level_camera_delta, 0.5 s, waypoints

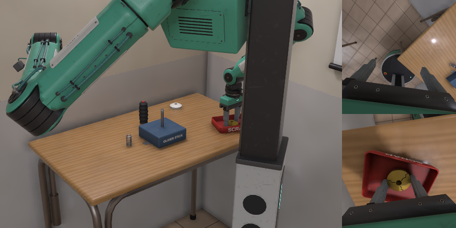R 262 847 1819, 0 100 0, -75 0 -66, 55. L -348 576 1293, 0 100 0, 31 0 95, 110. Base. Camera 869, 0 41 91, 100 -1 0

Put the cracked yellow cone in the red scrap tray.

R500507500500500500496 L500500500500500500500 B500500500
